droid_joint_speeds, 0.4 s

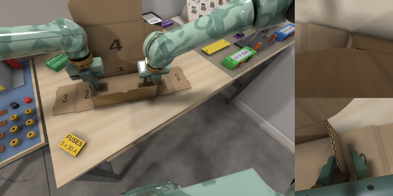R joints 123 26 -122 110 89 -70 109, 569 -112 18, 42 1 -91, 1 -100 0, 36. L joints 113 25 -108 87 125 -91 88, 567 116 16, -2 0 -100, 1 -100 0, 3. Torso joints 187. Base. Camera 203 -16 408, 55 -13 -82, -22 -98 0

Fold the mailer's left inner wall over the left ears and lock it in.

[-0.01, 0.00, -0.01, 0.00, -0.02, 0.01, 0.01, 1.00, 0.02, -0.02, 0.00, -0.05, 0.08, -0.07, -0.02, 0.96, 0.001, 0.000, 0.000, 0.002]
